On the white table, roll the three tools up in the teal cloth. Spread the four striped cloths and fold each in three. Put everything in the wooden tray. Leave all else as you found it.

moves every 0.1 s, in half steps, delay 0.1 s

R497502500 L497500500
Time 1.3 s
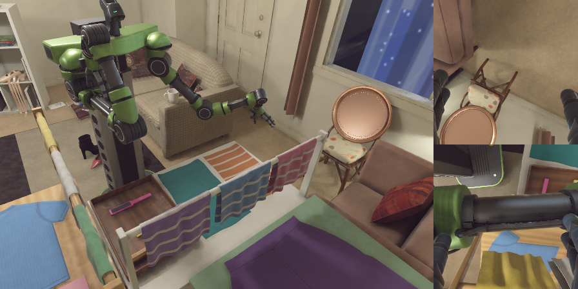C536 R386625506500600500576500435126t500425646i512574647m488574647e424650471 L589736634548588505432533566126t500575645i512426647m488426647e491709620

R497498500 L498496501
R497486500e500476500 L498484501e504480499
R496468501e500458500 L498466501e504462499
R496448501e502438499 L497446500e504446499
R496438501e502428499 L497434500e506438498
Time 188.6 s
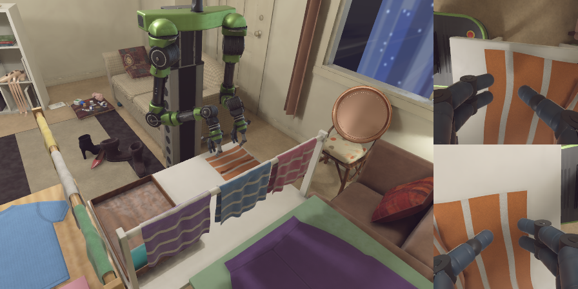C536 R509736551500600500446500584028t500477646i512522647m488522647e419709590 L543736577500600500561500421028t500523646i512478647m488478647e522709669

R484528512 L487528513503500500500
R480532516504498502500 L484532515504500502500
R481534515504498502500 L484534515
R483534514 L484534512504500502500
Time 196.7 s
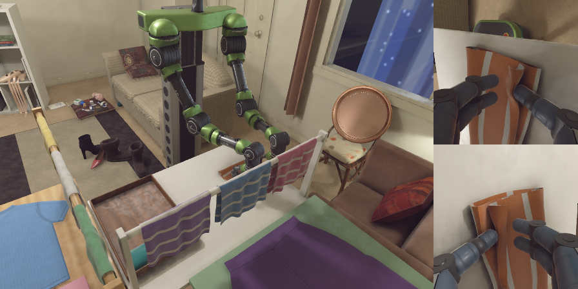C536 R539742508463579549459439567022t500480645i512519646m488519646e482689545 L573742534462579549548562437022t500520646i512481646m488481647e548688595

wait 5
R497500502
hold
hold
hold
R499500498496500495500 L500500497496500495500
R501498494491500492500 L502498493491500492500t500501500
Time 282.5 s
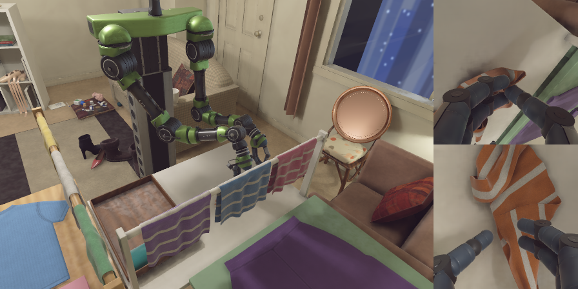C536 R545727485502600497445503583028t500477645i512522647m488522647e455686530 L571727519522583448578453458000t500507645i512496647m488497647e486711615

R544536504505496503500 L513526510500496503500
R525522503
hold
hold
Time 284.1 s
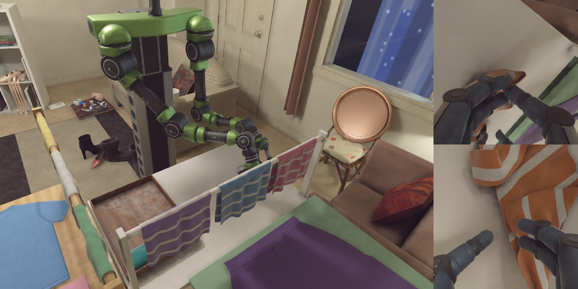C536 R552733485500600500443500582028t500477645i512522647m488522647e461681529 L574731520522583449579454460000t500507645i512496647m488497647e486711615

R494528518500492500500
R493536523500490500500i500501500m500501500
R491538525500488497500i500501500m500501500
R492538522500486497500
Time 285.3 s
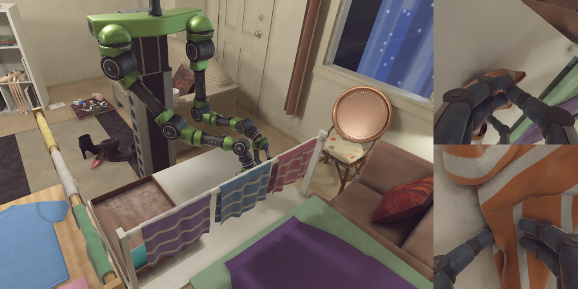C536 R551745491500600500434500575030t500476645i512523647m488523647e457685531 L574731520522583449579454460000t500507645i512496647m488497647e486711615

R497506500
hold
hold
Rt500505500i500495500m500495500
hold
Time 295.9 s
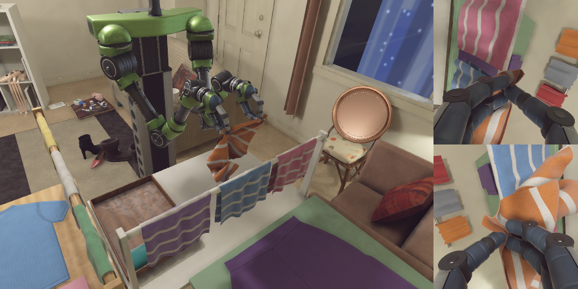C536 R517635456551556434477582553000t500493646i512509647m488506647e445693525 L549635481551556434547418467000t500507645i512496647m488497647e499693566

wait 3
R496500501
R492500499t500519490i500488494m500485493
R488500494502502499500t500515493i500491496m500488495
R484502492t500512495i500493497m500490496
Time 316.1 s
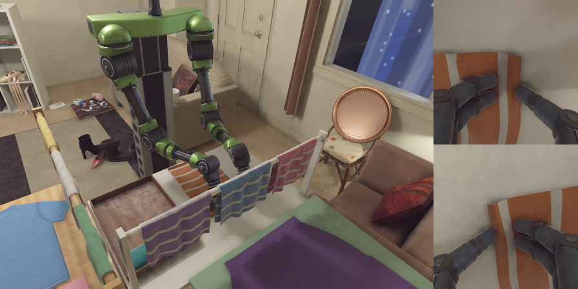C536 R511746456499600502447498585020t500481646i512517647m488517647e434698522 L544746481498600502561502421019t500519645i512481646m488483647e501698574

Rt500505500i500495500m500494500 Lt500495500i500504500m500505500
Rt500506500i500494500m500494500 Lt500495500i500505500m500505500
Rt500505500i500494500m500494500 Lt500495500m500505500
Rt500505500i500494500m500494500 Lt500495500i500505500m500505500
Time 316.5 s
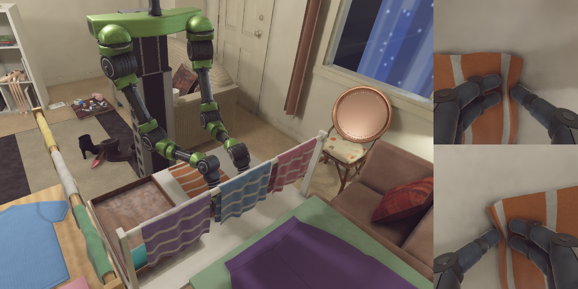C536 R511746456499600502447498584007t500487646i512511647m488510647e434698522 L544746481498600502561502421008t500513645i512487646m488488647e501698574

Rt500506500i500494500m500494500 Lt500495500i500505500m500505500
Ri500494500m500494500 Lt500495500i500505500m500505500
Rt500507499i500494499m500493499 Lt500495500i500505500m500505500
Rt500504499i500497499m500496499 Lt500494500i500506500m500506500
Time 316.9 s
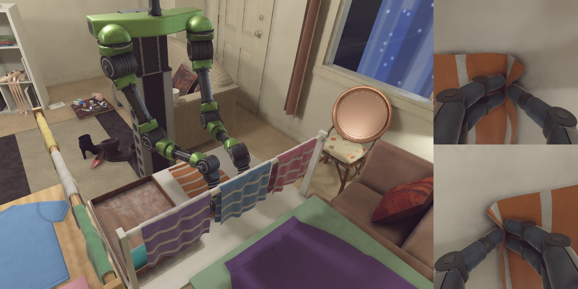C536 R511746456499600502447498584000t500489647i512507648m488506648e434698522 L544746481498600502561502421001t500509646i512491647m488492647e501698574

Rt500512495i500491496m500490496 Lt500498499i500507499m500505499
Rt500520490i500485493m500484492 L500506503i500508499m500503499
Rt500525486i500480490m500480489 Lt500488495i500509496m500510496
Lt500480491i500513493m500516493
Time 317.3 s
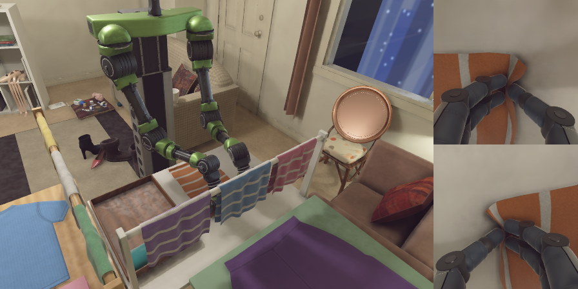C536 R511746456499600502447498584000t500490647i512506648m488506648e434698522 L544746481498600502561502421000t500510647i512494648m488493648e501698574

Ri500481490 Lt500473486i500518490m500520490
Lt500474486
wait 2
R497502502498500501500 L500500503499500498500
R497496502497500500500 L498496504498500497500
R497486505495500497500 L497486505495500494500
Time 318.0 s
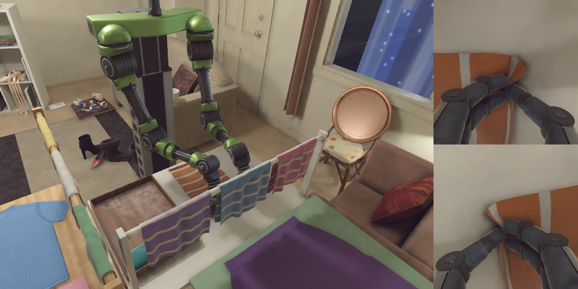C536 R511746456499600502447498584000t500490646i512505647m488506648e433698522 L544746481499600501561502421000t500509647i512493648m488494648e501698575

R493476508492500493500 L493476508492500493500
R492466512488500492500 L492466512489500493500
R490462513487500490500 L488462517488500492500
R485456520487500490500 L486454521487500490500
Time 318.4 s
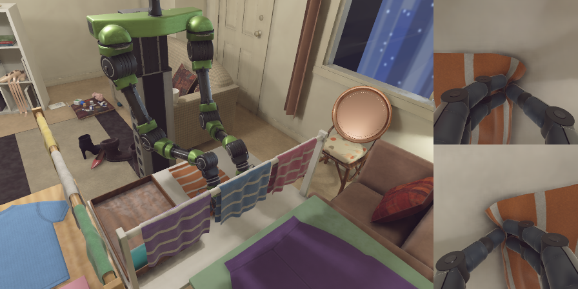C536 R510741457503600497447505584000t500490646i512505647m488507648e430700525 L544741483503600496561495421000t500509647i512493648m488494648e499701578

R481450525486500488500 L480450526486500488500
R475448533484500490500 L476448531486500488500
R471448538484500490500 L471448538484500487500
R468454543483500488500 L468454543484500487500
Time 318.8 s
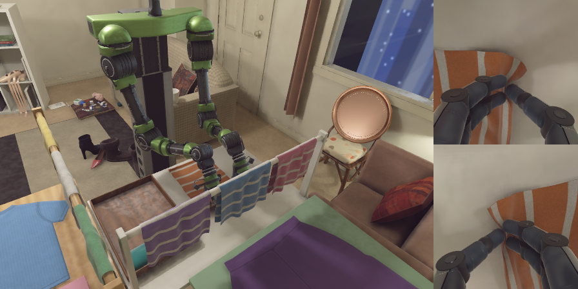C536 R507733461509599488447515584000t500491646i512505647m488507648e424704531 L540733487509599488560485421000t500508646i512493648m488494648e495704586

R465462546483500488500 L466462547483500488500
R463470550482500486500 L463470550483500488500
R458476554482500486500 L459476555482500486500
R458482559482500486500 L458482559482500486500
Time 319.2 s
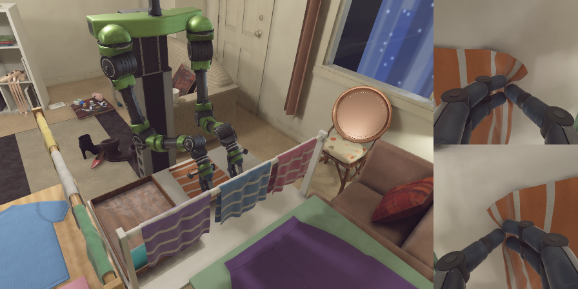C536 R502727468517596479449527581000t500491646i512505647m488506648e415708539 L535727494516596478558473423000t500508646i512493648m488494648e490708597

R454488562482500486500 L454488562482500486500
R454496562482500486500 L456496560482500486500
R455506559482500486500 L456504560483498485500
R456516558483500488500 L458516559483498485500
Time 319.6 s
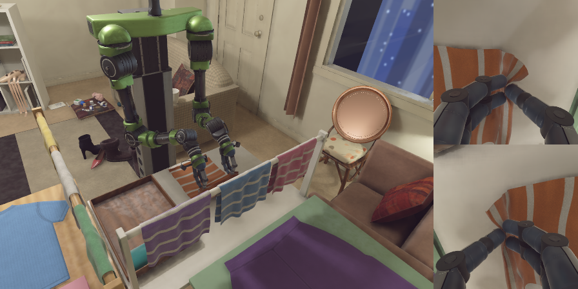C536 R495725478524592469451539578000t500491646i512505647m488506648e401711548 L528725503524592469556461427000t500508646i512493648m488494648e484711613

R456524558483500488500 L458524559483500485500
R458530556484500487500 L458530556483500488500
R458534554484500487500 L459532555483502488500
R463534550484500487500 L463534550484500490500
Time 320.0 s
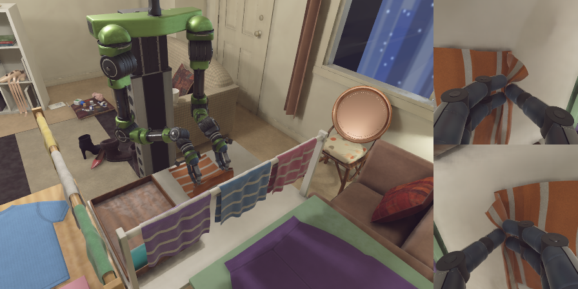C536 R488729486530587461454549574000t500491646i512505647m488506648e386711555 L521729512530587461553450431000t500508646i512493647m488494648e481710629

R465536546487500490500 L465536546487500490500
R470538542488500492500 L470538542488500492500
R471538538488500492500 L471538538488500492500
R475536533489500493500 L476538534489500493500
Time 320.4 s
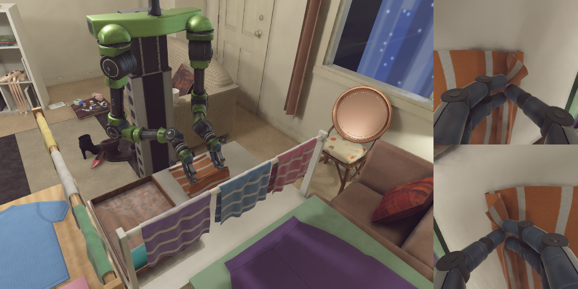C536 R483734493535582455457557570000t500491646i512505647m488506648e375709558 L516734519535582455550443435000t500508646i512493647m488494648e481708641

R477534529489500493500 L478534530491500492500
R481530525 L481530525
R483528521 L485528522
R486526518 L486526518
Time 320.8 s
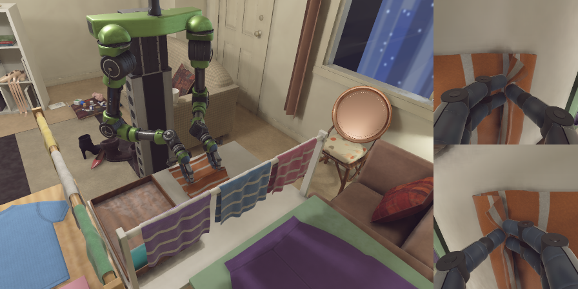C536 R480739497537579451459561568000t500491646i512505647m488506648e368707558 L513739523538579451548439437000t500508646i512493647m488494648e483707647

R488524514 L490524516
R492520512 L493518511
R493514508 L495514507
hold
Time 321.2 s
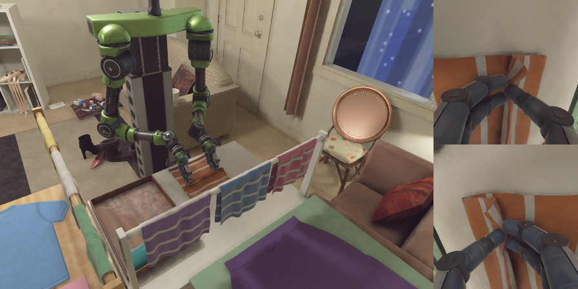C536 R478742499537579451459561568000t500491646i512505647m488506648e367706558 L512742525538579451548438437000t500508646i512493647m488494648e483706649

R498506501 L498506504
L500504503
hold
hold
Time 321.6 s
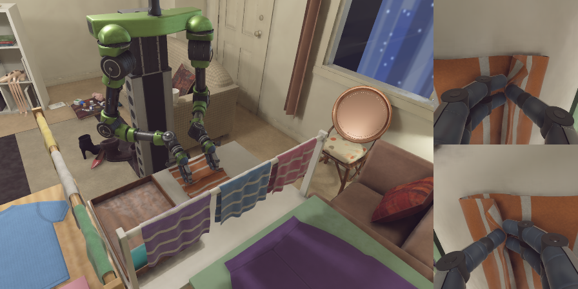C536 R478743499537579451459561568000t500491646i512505647m488506648e366706558 L512742525538579451548439437000t500508646i512493647m488495647e483706649

hold
Rt500520489i500486492m500483491 Lt500480489i500515492m500515492
Rt500507495i500498497m500496496 Lt500493495i500504496m500503496
Rt500493499i500511500m500509499 Lt500507499i500492499m500490499
Rt500489500i500514500m500512499 Lt500512500i500489500m500487500
Rt500487501i500514501m500514500 Lt500514501i500487501m500486501
Rt500493500i500507500m500508500 Lt500508500i500493500m500493500
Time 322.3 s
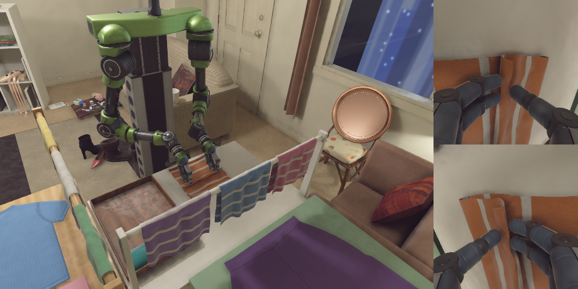C536 R478743499537579451459561568018t500482645i512517646m488516646e366706558 L512742525538579452548439437018t500518646i512483647m488483647e483706649

Rt500498500m500503500 Lt500502500i500498500
hold
hold
hold
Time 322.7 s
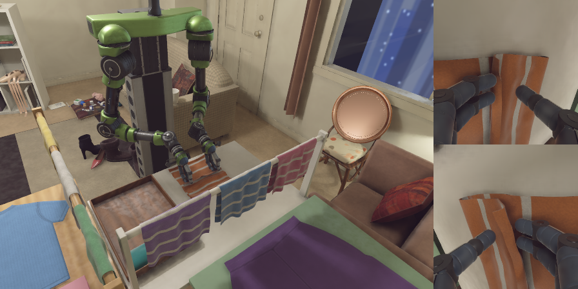C536 R478743499537579451459561568023t500480645i512519646m488520646e366706558 L512742525538579452548439437022t500520646i512481647m488481646e483706649

hold
R497500505503500500500 L495500504501500502500
R492496509t500499500i500501500m500501500 L492498509t500502500i500498500m500499500
R488492517505500503500 L487492516504500505500
R485486522507500505500t500498500i500502500 L485486522507500505500m500498500
R481480525512500508500m500501500 L481478525512500508500
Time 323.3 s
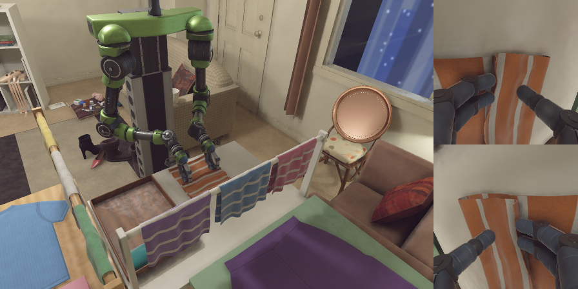C536 R477741501536581453458559569025t500479645i512520646m488520646e365706558 L510741527536580453549441436025t500522646i512479647m488480646e484705651

R480474526517500512500 L480474526517500512500t500501500i500499500
R480466526521500517500 L480466526521500517500
R480460526526500520500t500499500i500501500m500501500 L480462526525500519500i500499500m500499500
R480464529527500522500 L478464527527500522500
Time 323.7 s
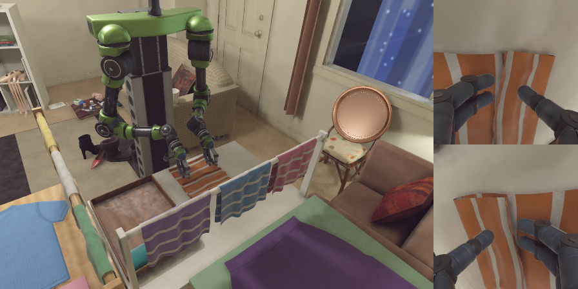C536 R474737505531586460455550574027t500478645i512521646m488521646e364706558 L507737531531586460553449432027t500523646i512479647m488479646e484705651

R478472533530498522500 L475472530529500523500
R471484538529498523500 L470482536530502522500
R468492543529498523500 L465492543530502522500
R463498550527500522500 L460498550529502520500
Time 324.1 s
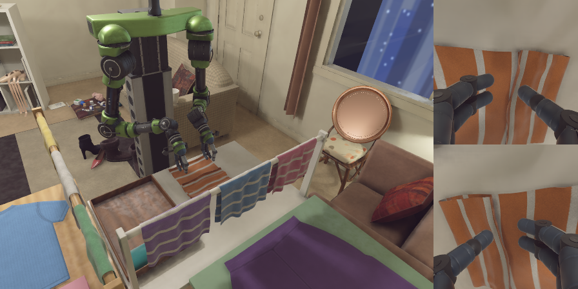C536 R469733511518595476449530581028t500477645i512522646m488522646e368707557 L502733537519595476558470424028t500523646i512478647m488478646e483706648

R459502555529500520500 L457502555527500522500
R454504562529500520500 L453504560529500523500
R451504564527500522500 L450506563529500520500
R455506559525500519500 L454506557525500519500
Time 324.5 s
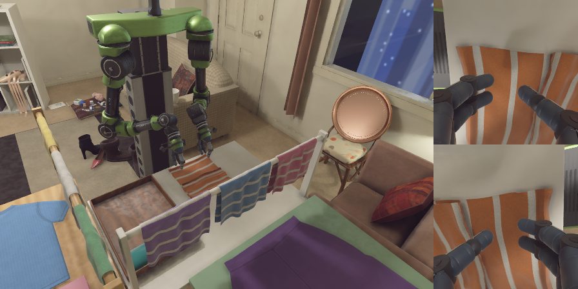C536 R462733521507599491447511584028t500477645i512522646m488522646e368707557 L495733546507599491560488421028t500523646i512478647m488478646e484706648

R463506550521500517500 L462506548520500515500
R475506533 L475504533513500510500
hold
hold
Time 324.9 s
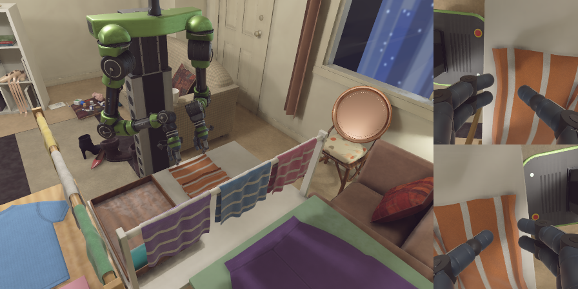C536 R457734527500600500446500584028t500477645i512522646m488522646e367707556 L490733553500600499560499420028t500523646i512478647m488478646e485706649

hold
hold
R500510500 L500512500
R501520502501500502500 L500522500501498502500
R501534502 L500536500
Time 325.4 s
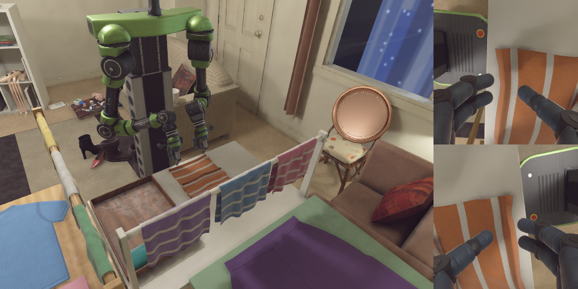C536 R457734527500600500446500584028t500477645i512522646m488522646e367707556 L490734553500600500561500420028t500523646i512478647m488478646e485706649

R503544500504500502500 L501542502504500502500
R503546500504500502500 L501546502504500502500
R502544499 L501542502
R500536500501500502500 L500538500502500503500
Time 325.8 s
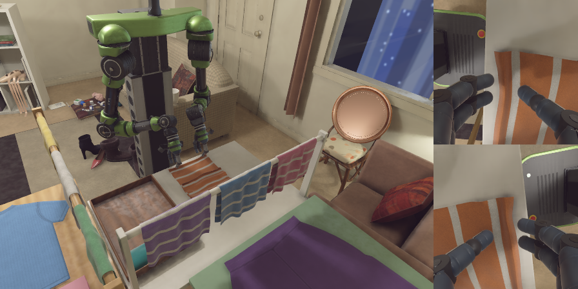C536 R457741528498600502446497584028t500477645i512522646m488522646e366706557 L490741553499600502561502421028t500523646i512478647m488478646e485706650

R500530500501500502500 L498532501
R501524502 L498526501
R501522502 L500520500
R500516500 L500516500
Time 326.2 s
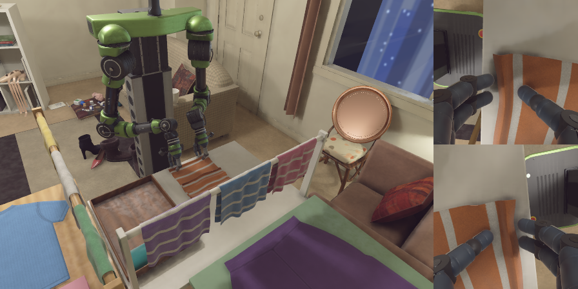C536 R457745528498600503446496584028t500477645i512522646m488522646e366706557 L490745553498600503561504421028t500523646i512478647m488478646e484706650

R498512501
hold
R498506501
hold
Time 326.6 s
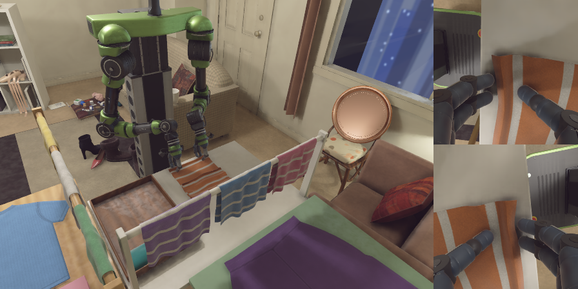C536 R457746528498600502446497584028t500477645i512522646m488522646e366706557 L490746553498600503561503421028t500523646i512478647m488478646e484706650

hold
Rt500504500i500496500m500496500 Lt500495500i500505500m500505500
hold
Rt500504500i500496500m500496500 Lt500495500i500505500
Rt500504500i500496500m500496500 Lt500495500i500505500m500505500
Ri500496500m500496500 Lt500495500i500505500m500505500
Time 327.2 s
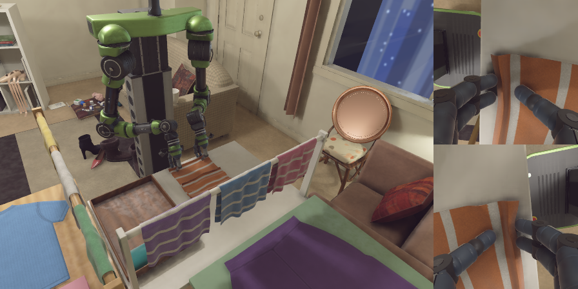C536 R457746527498600502446497584020t500481645i512518646m488518646e366706557 L490746553498600503561503421018t500518646i512483647m488482646e484706650

Rt500503500i500496500m500496500 Lt500495500i500505500m500505500
Rt500503500i500496500m500496500 Lt500495500i500506500m500505500
Ri500496500m500496500 Lt500495500i500506500m500505500
Rt500503501i500496500m500496500 Lt500495500i500506500m500505500
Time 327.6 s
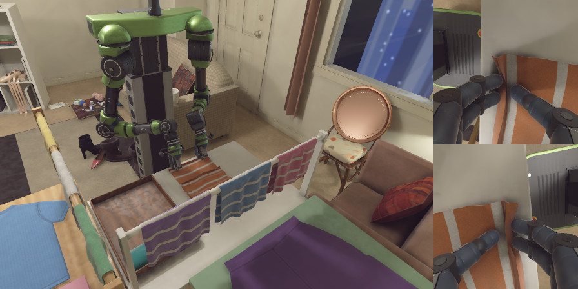C536 R457746528498600503446497584013t500484645i512514646m488514646e366706557 L490746553498600503561503421008t500513646i512488647m488488647e484706650

Rt500503501i500496500m500496500 Lt500495500i500506500m500505500
Rt500503501i500496500m500495500 Lt500494500i500506500m500505500
Rt500504500i500496500m500495500 Lt500494500i500507500m500505500
Rt500505500i500495500m500495500 Lt500493499i500507499m500506500
